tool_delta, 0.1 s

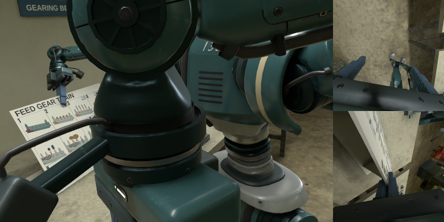R -404 251 973, 18 77 -61, 77 -50 -40, 3. L -14 203 158, 0 100 0, -56 0 83, 110. Base. Camera 492, -2 30 95, 100 6 0

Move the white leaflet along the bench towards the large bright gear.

R498503495500500500497 B500500500
